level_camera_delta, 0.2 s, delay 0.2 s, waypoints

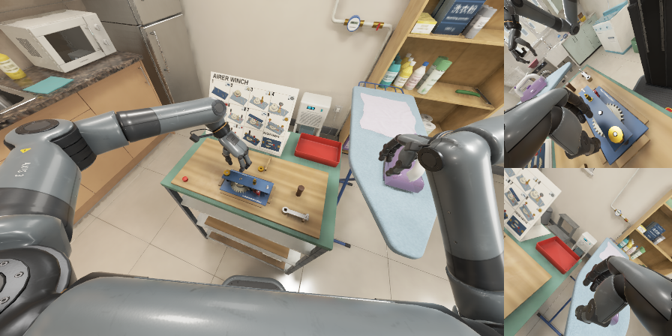R 397 380 306, -1 100 0, 25 0 97, 38, tips 17 19 124, 26 74 125, 6 74 125, -13 40 67. L -62 516 413, -1 100 1, -87 -1 49, 38, tips 17 -19 124, 26 -74 125, 6 -74 124, -13 -41 67. Camera 613, 0 79 61, 100 0 0

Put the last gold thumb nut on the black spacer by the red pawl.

R500501500500500499501t499501500i500500500r500500500 L536499514501421498501t500500500i500499499m500500500r500500499
